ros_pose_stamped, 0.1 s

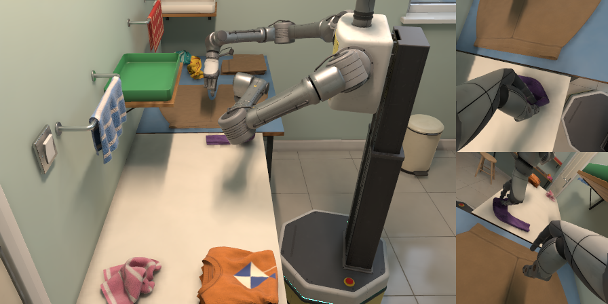R 657 -231 144, 0 1 -100, -8 100 1, 22, tips 14 24 134, 16 78 136, 7 47 80, -11 43 72. L 447 -30 69, -48 22 -85, -76 37 53, 0, tips 17 -41 134, 18 -59 134, 7 -49 68, -12 -47 60. Base. Camera 167 1436 984, 20 -80 -57, -97 -24 -1
right_pose: {position: {x: 0.6573, y: -0.2307, z: 0.1437}, orientation: {x: -0.038, y: 0.999, z: 0.003, w: 0.002}}
right_gripper: {position: 0.0222}
right_thumb: {thumb_x: 0.0142, thumb_y: 0.0241, thumb_z: 0.1341}
right_index: {index_x: 0.0160, index_y: 0.0777, index_z: 0.1356}
right_middle: {middle_x: 0.0071, middle_y: 0.0473, middle_z: 0.0798}
right_ring: {ring_x: -0.0108, ring_y: 0.0433, ring_z: 0.0716}
left_pose: {position: {x: 0.4468, y: -0.0305, z: 0.0692}, orientation: {x: 0.511, y: -0.814, z: -0.231, w: 0.152}}
left_gripper: {position: 0.0000}
left_thumb: {thumb_x: 0.0171, thumb_y: -0.0415, thumb_z: 0.1336}
left_index: {index_x: 0.0185, index_y: -0.0587, index_z: 0.1343}
left_middle: {middle_x: 0.0067, middle_y: -0.0487, middle_z: 0.0676}
left_ring: {ring_x: -0.0116, ring_y: -0.0469, ring_z: 0.0601}
base: {forward: 0.0000, left: 0.0000, turn_left: 0.000}

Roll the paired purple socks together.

right_pose: {position: {x: 0.6573, y: -0.2303, z: 0.1437}, orientation: {x: -0.038, y: 0.999, z: 0.003, w: 0.002}}
right_gripper: {position: 0.0219}
right_thumb: {thumb_x: 0.0144, thumb_y: 0.0234, thumb_z: 0.1341}
right_index: {index_x: 0.0158, index_y: 0.0779, index_z: 0.1356}
right_middle: {middle_x: 0.0070, middle_y: 0.0473, middle_z: 0.0791}
right_ring: {ring_x: -0.0108, ring_y: 0.0437, ring_z: 0.0709}
left_pose: {position: {x: 0.4521, y: -0.0338, z: 0.0705}, orientation: {x: 0.525, y: -0.787, z: -0.269, w: 0.181}}
left_gripper: {position: 0.0006}
left_thumb: {thumb_x: 0.0181, thumb_y: -0.0520, thumb_z: 0.1306}
left_index: {index_x: 0.0196, index_y: -0.0497, index_z: 0.1312}
left_middle: {middle_x: 0.0066, middle_y: -0.0479, middle_z: 0.0683}
left_ring: {ring_x: -0.0116, ring_y: -0.0470, ring_z: 0.0601}
base: {forward: 0.0001, left: 0.0000, turn_left: 0.000}
